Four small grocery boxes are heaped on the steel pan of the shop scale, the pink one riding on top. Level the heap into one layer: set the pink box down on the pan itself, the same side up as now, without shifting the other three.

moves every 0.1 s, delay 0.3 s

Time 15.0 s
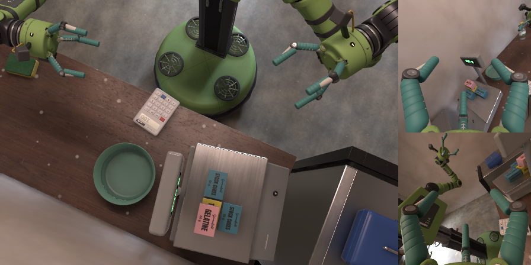C581 R435688329597507477476517404102e393721400 L541654297416507446446505584102e598718339

hold
L499501499502499501500
L498502496505499504500
L496504493509498507500
L494506491513497509500
L492508489516496510500
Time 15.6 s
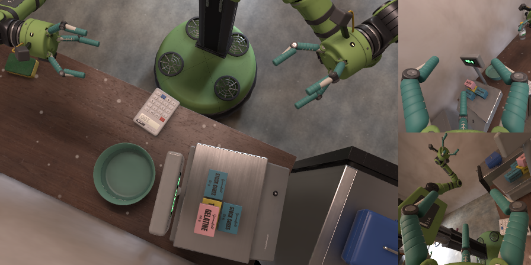C581 R435687329597507477476517404102e393721400 L541654297416507446446505584102e598718339

L492509488519495511500
L491510487520495511500
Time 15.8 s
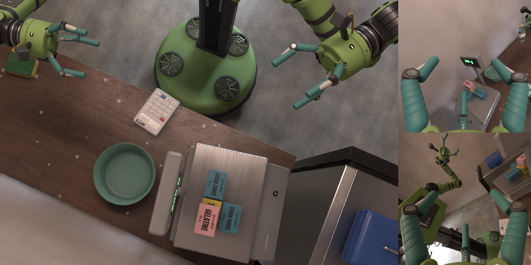C581 R435687329597507477476517404102e393721400 L540655296416506446445499584102e598719339

L491510486520495511500
L490511486521496510500
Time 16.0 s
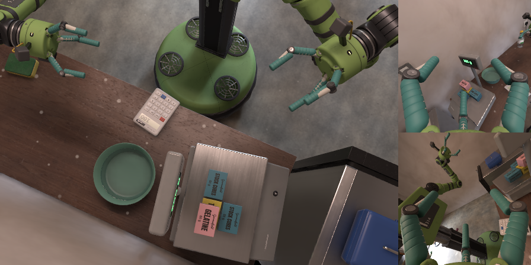C581 R435688329597507477476517404102e393721400 L539656294417507444444488582102e597720340

L491512485521496509500
L490513485522496508500
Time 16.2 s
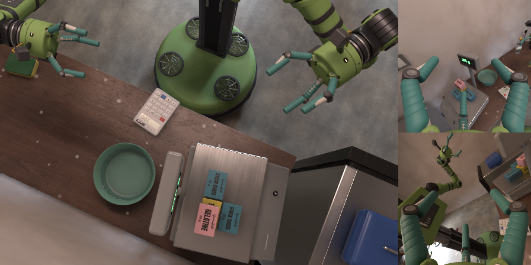C581 R435688329597507477476517404102e393721400 L537657292418508443443475578102e598720340

L490514485521495508500
L489515485522495507500
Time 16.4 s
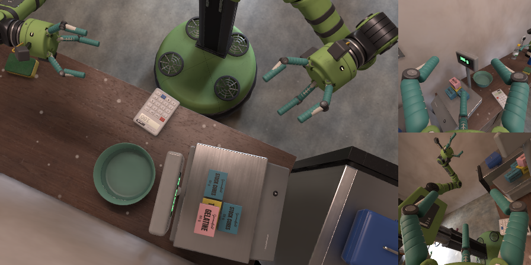C581 R435687329597507477476517404102e393721400 L535660289419511442443458571102e598719340

L489516484522495506500
L489517483522496505500
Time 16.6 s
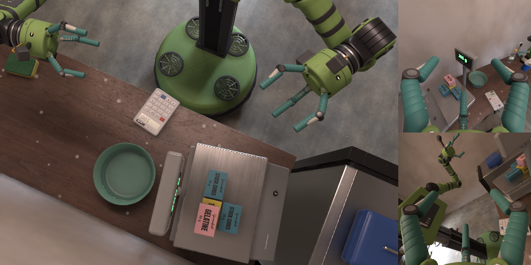C581 R435688329597507477476517404102e393721400 L534662286420513441444450565102e599718340

L488518483522495505500
L488519482522495505500
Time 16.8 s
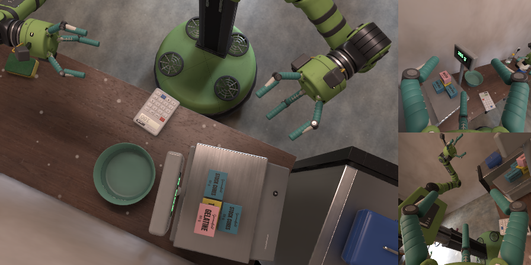C581 R435688329597507477476517404102e393721400 L532664284421517441444439557102e600717339

L487520482523495504500
L486522480523494503500
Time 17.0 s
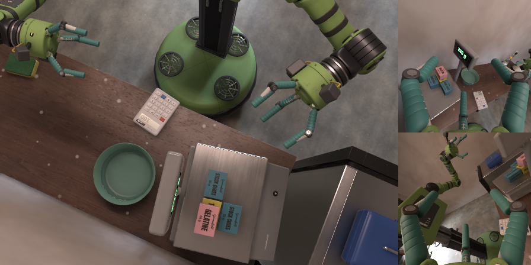C581 R435687329597507477476517404102e393721400 L530667281422523442445430546102e601714338

L485524479523494502500
L484527478522493501500
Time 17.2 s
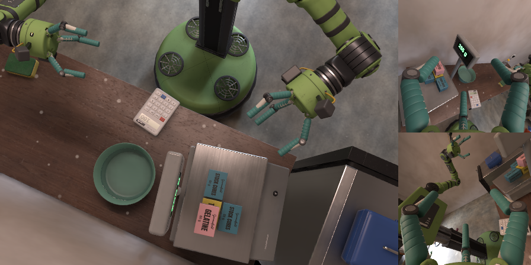C581 R435688329597507477476517404102e393721400 L528670278423528443446423535102e602711337

L484529477522492500500
L483532476521491499500e486492480
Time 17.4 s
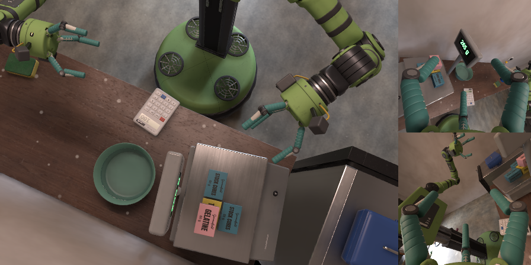C581 R435687329597507477476517404102e393721400 L525674275424535445447418522102e602708336

L482534474520489499500
L481538473519488499500
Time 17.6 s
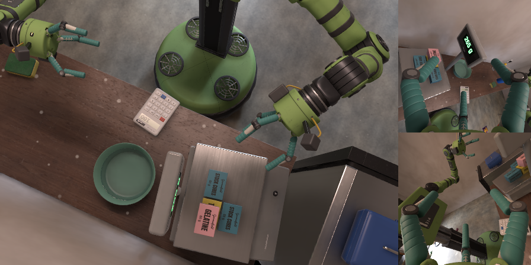C581 R435687329597507477476517404102e393721400 L522680270426543448447415505102e602702332

L480540471518485498500
L481541471516483498500
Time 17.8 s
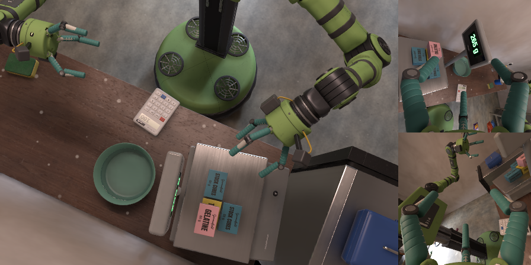C581 R435687329597507477476517404102e393721400 L520684267429548449447416494102e601701330

L481541472513481497500
L483540473510480497500
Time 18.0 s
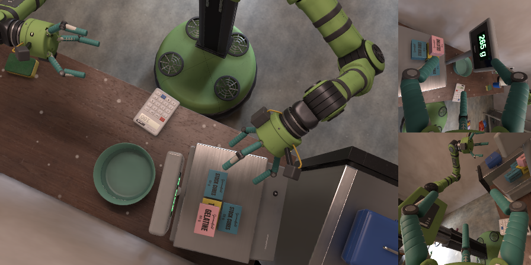C581 R435688329597507477476517404102e393721400 L517690262432555451447417481102e597702326

L484539474508478497500
L487537475507477497500
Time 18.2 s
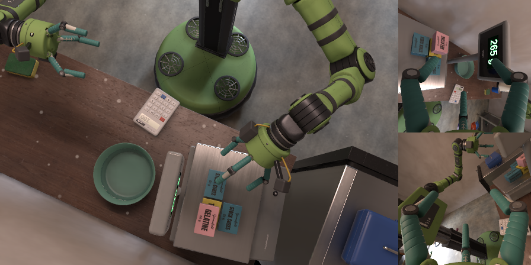C581 R435688329597507477476517404102e393721400 L513699255439562450449422464102e589705321

L488535476506477497500
L490533478505477497500
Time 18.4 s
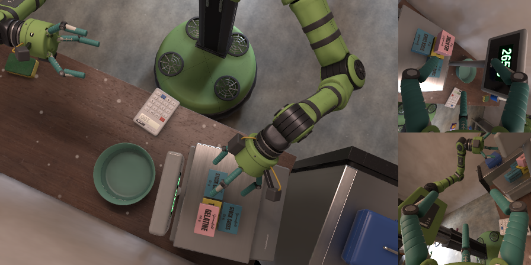C581 R435688329597507477476517404102e393721400 L510706251447566447453425453102e583707318

L491531479503477497500
L493527481502478497500
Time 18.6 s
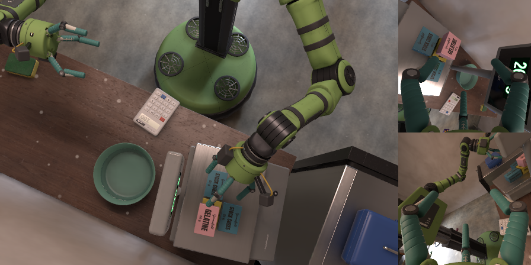C581 R435687329597507477476517404102e393721400 L508711247453569445457428446102e581708317

L494524483502479497500
L496519486501482498500
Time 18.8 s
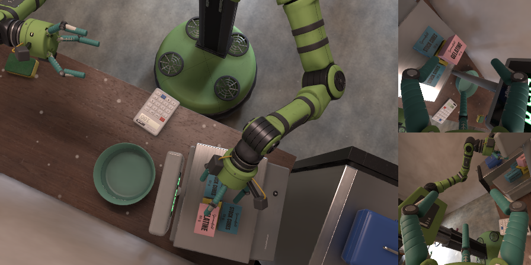C581 R435687329597507477476517404102e393721400 L506717243462572442464430438102e575710316

L497514489501486499500
L499509493500492499500
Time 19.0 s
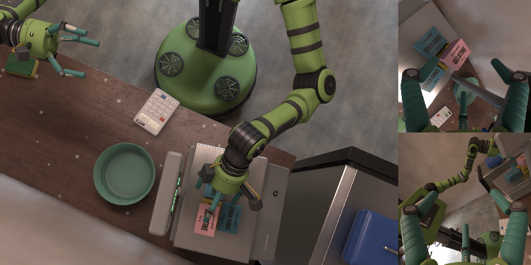C581 R435688329597507477476517404102e393721400 L505722240472573438471432432102e570711315

hold
L501501500500499500500
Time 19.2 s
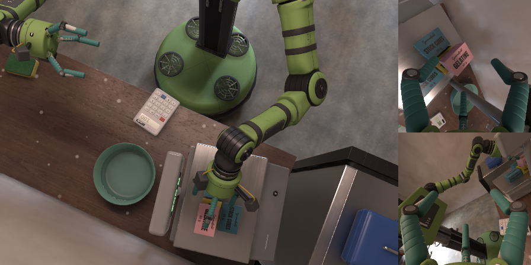C581 R435688329597507477476517404102e393721400 L504726237480575436479433429102e565712314

hold
L500500500
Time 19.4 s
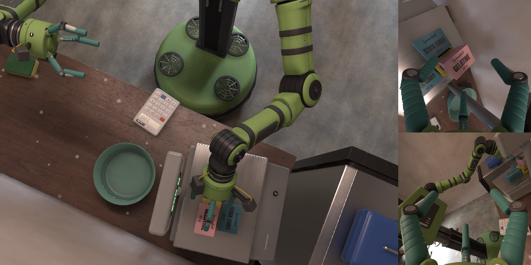C581 R435688329597507477476517404102e393721400 L504727236485575435483434427102e562713313

hold
L500500500500500500489
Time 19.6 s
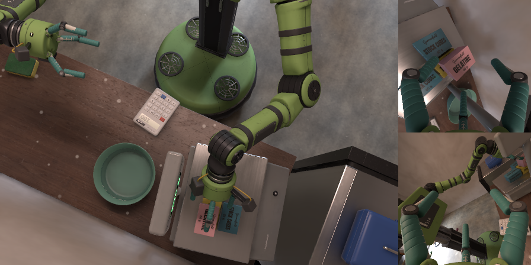C581 R435688329597507477476517404102e393721400 L504728235485575435483434427102e562713313

L499503497
L498508493
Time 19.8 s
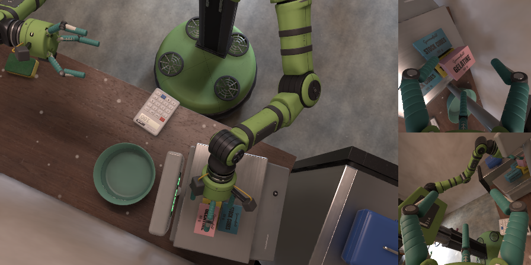C581 R435687329597507477476517404102e393721400 L504728235485575435484434427102e562713313

L497515487
L496520483
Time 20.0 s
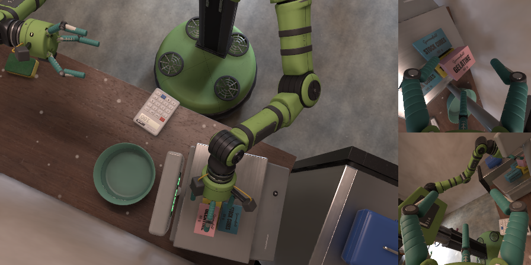C581 R435688329597507477476517404102e393721400 L504728235485575435484434427095e562713313

L496522481500500499500
L496520483
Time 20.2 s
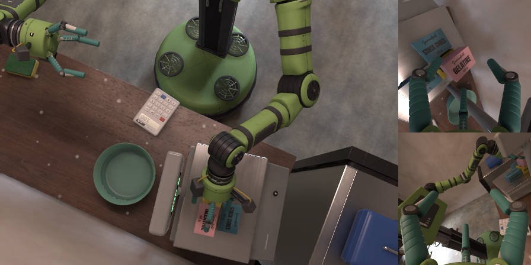C581 R435687329597507477476517404102e393721400 L504729234485575435484434427091e561713313

L496516486e494496497
L498512490e498494497
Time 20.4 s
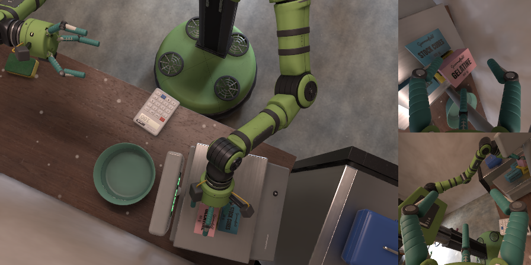C581 R435687329597507477476517404102e393721400 L503733231485575435484434427091e560713313

L499508493e500494497
L500504496
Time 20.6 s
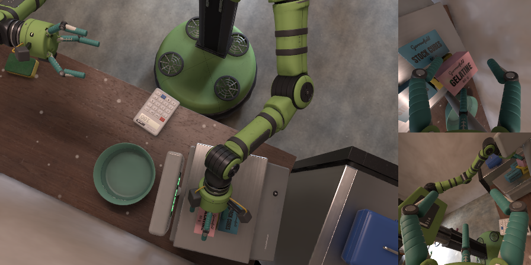C581 R435688329597507477476517404102e393721400 L502736228486575436483434427091e558713313

L500503498
hold
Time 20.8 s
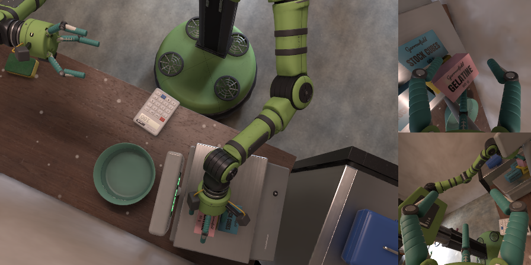C581 R435687329597507477476517404102e393721400 L502739226486575435483434427091e557712312

hold
L500500500500500500470
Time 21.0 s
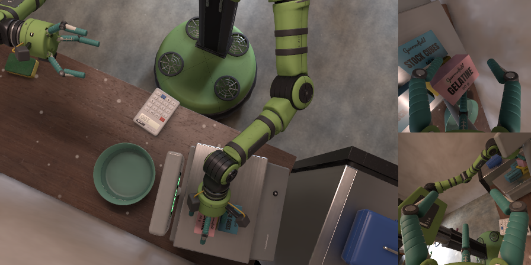C581 R435688329597507477476517404102e393721400 L502739226486575435483434427091e557712312

hold
hold
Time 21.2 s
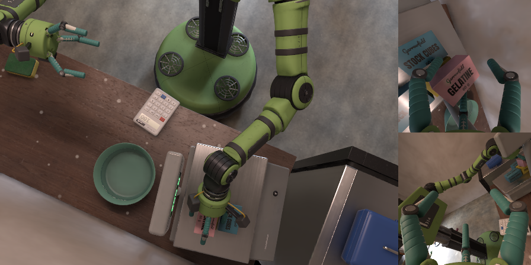C581 R435688329597507477476517404102e393721400 L502739225486575435483434427091e557712312

hold
L500500500
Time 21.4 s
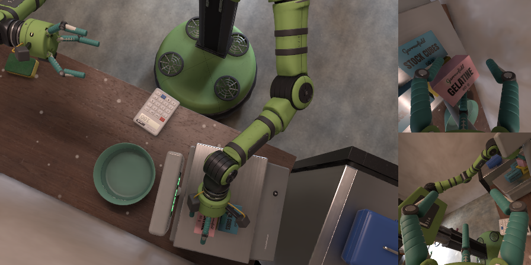C581 R435688329597507477476517404102e393721400 L502739225486575435483434427079e557712312

L500497500
L500492500
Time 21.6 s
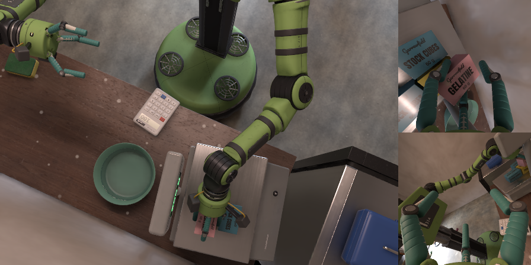C581 R435688329597507477476517404102e393721400 L502739225486575435483434427062e557712312

L501485501
L502480503
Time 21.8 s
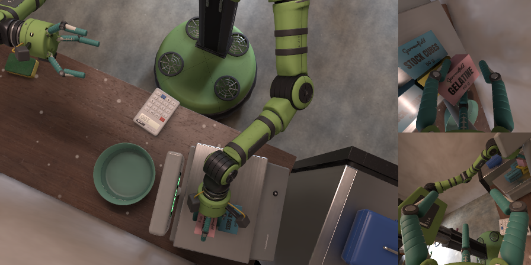C581 R435687329597507477476517404102e393721400 L502739225486575435483434427062e557712312

L503481503
hold
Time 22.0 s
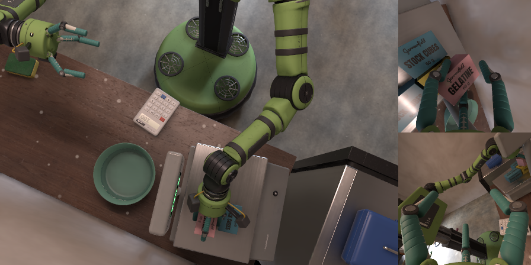C581 R435688329597507477476517404102e393721400 L502738225486575435483434427062e557711312

L501496501
hold
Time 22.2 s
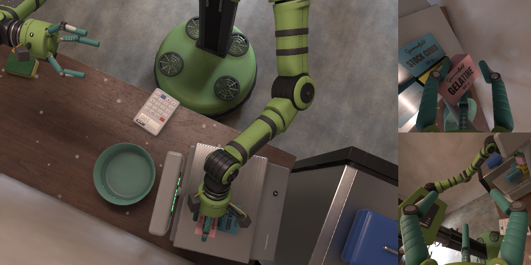C581 R435688329597507477476517404102e393721400 L502735226486575435483434427062e557710311

hold
L501500502
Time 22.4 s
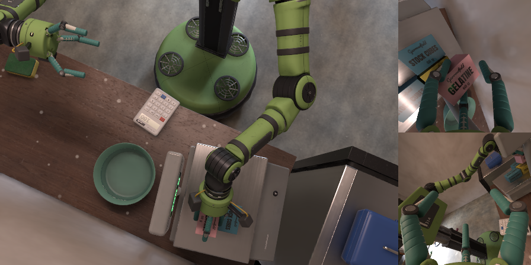C581 R435687329597507477476517404102e393721400 L502733226486575435483434427062e558709311

L508499508
L517499516
